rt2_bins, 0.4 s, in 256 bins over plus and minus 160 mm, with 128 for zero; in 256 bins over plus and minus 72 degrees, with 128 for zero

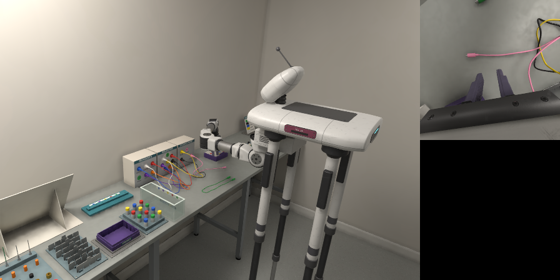R 737 -303 105, -21 8 -98, 32 95 1, 29. Base. Camera -394 1360 966, 54 -76 -35, -80 -60 6

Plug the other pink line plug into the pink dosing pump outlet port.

0 102 115 123 130 134 201 187 128 128 128
